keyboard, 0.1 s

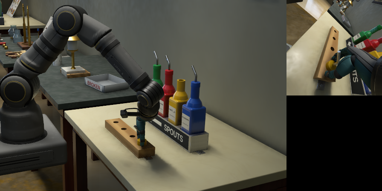R 5 530 1261, 0 100 0, -10 0 100, 43, tips 13 12 104, 17 67 105, 4 67 106. Base. Camera 576, 1 29 96, 100 -2 0

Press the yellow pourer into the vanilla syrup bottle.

> x20 thumb 0 4 0 index 0 -4 0 middle 0 -5 0
